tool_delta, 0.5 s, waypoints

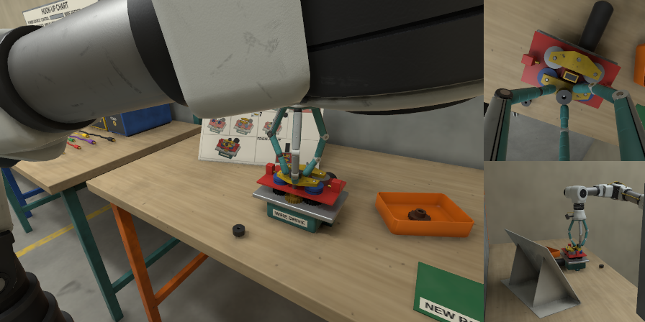R 102 259 480, 0 100 0, 73 0 -69, 34, tips 0 -23 200, 20 12 200, -21 12 199. Base. Camera 1205, -2 42 90, 100 5 0

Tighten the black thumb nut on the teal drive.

R500500500500500358496t500503500i497498500m502499500 B500500500
